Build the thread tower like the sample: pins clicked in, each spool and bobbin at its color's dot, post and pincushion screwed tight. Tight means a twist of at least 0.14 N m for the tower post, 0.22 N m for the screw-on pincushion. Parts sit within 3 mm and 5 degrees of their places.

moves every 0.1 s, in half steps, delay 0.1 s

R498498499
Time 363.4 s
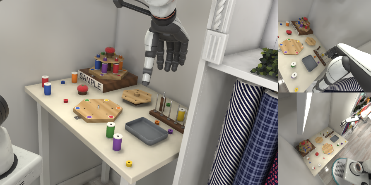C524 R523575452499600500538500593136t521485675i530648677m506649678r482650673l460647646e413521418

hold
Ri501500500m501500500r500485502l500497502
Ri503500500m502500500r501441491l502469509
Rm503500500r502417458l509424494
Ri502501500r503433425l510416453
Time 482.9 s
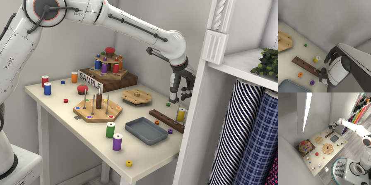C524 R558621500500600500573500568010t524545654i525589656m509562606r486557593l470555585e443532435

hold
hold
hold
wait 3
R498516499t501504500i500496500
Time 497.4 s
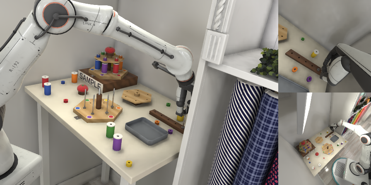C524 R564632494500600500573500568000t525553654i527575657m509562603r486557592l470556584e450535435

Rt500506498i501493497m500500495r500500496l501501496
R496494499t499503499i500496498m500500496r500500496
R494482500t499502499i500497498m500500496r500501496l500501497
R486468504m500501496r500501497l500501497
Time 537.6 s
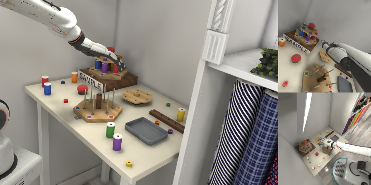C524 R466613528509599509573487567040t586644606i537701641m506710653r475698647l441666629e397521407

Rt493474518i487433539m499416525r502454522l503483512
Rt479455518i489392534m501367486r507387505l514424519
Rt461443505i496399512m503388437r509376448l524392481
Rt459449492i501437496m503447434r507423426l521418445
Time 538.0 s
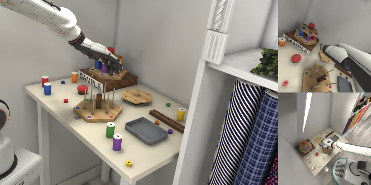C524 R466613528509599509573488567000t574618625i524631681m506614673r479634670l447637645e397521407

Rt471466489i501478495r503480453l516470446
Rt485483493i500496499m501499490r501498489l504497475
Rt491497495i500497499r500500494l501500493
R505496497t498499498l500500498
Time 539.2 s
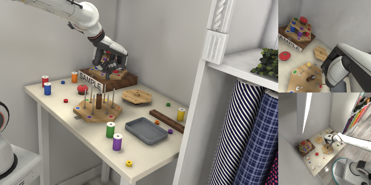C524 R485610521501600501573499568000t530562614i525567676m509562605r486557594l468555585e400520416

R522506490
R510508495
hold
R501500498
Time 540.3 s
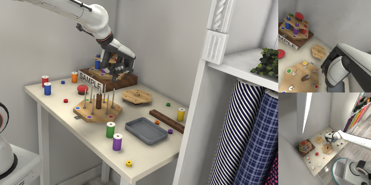C524 R489611520500600500573500568000t530562614i525567676m509562605r486557594l468555585e402520418

R503530497
R501522498
R498518499
R496514499
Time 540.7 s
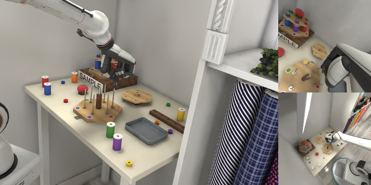C524 R490618519500600500573500568000t530562614i525567676m509562605r486557594l468555585e403520419

R496512499
R496518499
R496522499i499504501
R496526499i499505502
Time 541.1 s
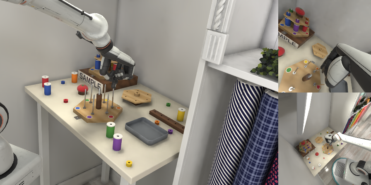C524 R489618520500600501573499568000t530562614i525563675m509562605r486557594l468555585e403520419

Ri499505502
Ri499507502
R499520496i498510504
Ri498513504
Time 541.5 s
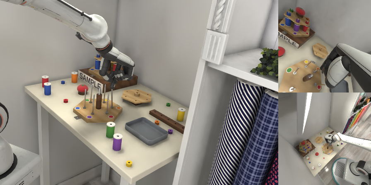C524 R489619520500600501573499568000t530561614i526560674m509562605r486557594l468555585e403520420

Ri499509503
Ri498509503
Ri498509503
R499520497i498511503
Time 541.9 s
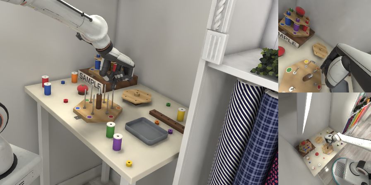C524 R489620520500600501573499568000t530562614i525564675m509562605r486557594l468555585e404520420

R499524497i498513504
hold
hold
R497526495i498514504
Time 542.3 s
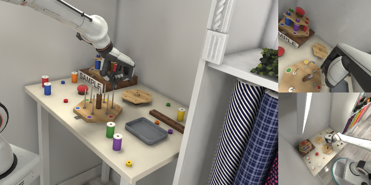C524 R490620520501600501573499568000t530562614i525565676m509562605r486557594l468555585e404520420

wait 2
R497526497i497515504
hold
R497520497i497516504
R499508497
R499498497i497516504
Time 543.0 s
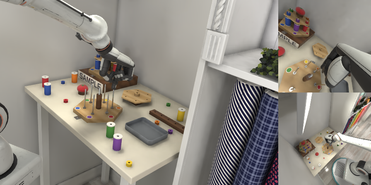C524 R489620520500600501573499568000t530562614i525567676m509562605r486557594l468555585e403520420

R501490498
R501478498i498510502
R501468498i500501500
R500472500i501493498
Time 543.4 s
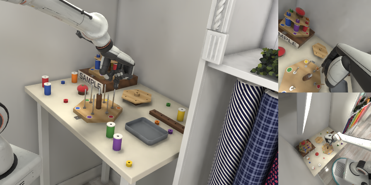C524 R489616520500600500573500568000t530562614i523577679m509562605r486557594l468555585e402520418

R500488500i501493498
hold
hold
R499498496
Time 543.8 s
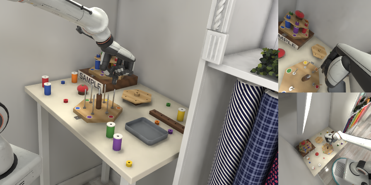C524 R489614520500600500573500568000t530562614i525567676m509562605r486557594l468555585e402520418

R496490486
R492482474
R486482460
R482486450
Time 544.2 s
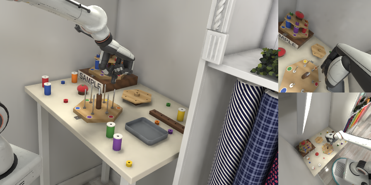C524 R487611515500600500573500568000t530562614i525567676m509562605r486557594l468555585e398520414

R484492453
R488498460
R492506474
R496510486
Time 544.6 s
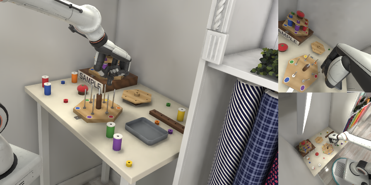C524 R485610506500600501573499568000t530562614i525567676m509562605r486557594l468555585e393521409

hold
hold
hold
hold
hold
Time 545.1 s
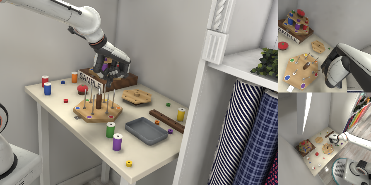C524 R485611506500600500573500568000t530562614i525567676m509562605r486557594l468555585e392521408

hold
R502516488
R504530480
R502530486
R501522496
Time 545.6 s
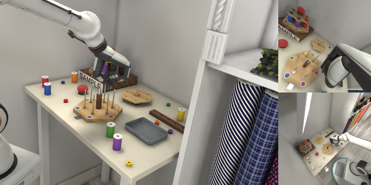C524 R485616503500600500573500568000t530562614i525567676m509562605r486557594l468555585e392521408

R499518504
R498516508
R498516508
R498520506
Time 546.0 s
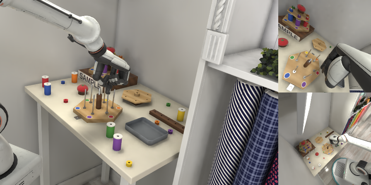C524 R485618504500600500573500568000t530562614i525564676m509562605r486557594l468555585e393521409

R497524501
R498524499
hold
R497524497
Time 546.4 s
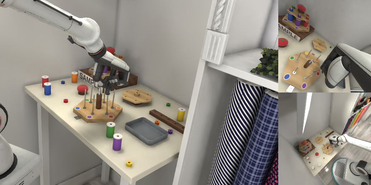C524 R485620505501600501573499568000t530562614i525562675m509562605r486557594l468555585e394521410

Ri499507502
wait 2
R499518497i498512504
R500512500i498513504
R499508502i498510503
R499502502i498511503
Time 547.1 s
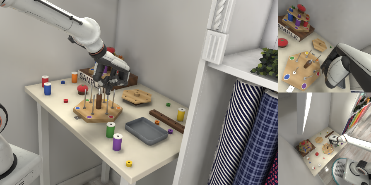C524 R485619505500600501573499568000t530562614i525565676m509562605r486557594l468555585e394521410

R500490500i498511503
R500478500i498511503
R500464500i499504501
R501456498i500498500
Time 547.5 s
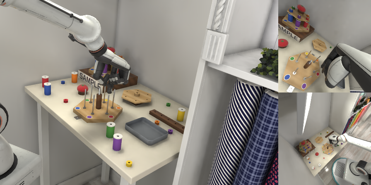C524 R485616506500600500573500568000t530562614i524572678m509562605r486557594l468555585e393521409

R501468498i501497499
hold
Ri500499500
hold
